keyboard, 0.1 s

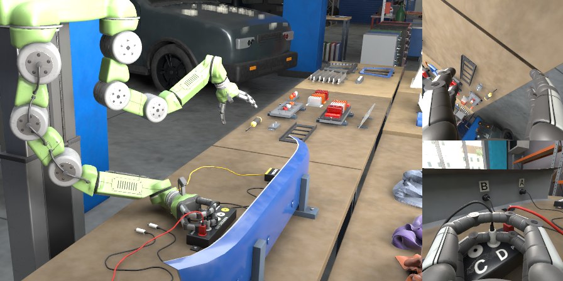R 12 641 1254, 63 -2 -78, -78 6 -63, 0, tips 19 -5 129, 18 5 130, -18 11 129, -18 -10 129. L 129 528 2031, 46 82 34, -87 49 0, 126, tips 18 74 147, 18 -74 147, -18 -74 147, -18 74 147. Base. Camera 705, 1 31 95, 100 -2 0

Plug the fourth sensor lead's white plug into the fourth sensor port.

R> f2
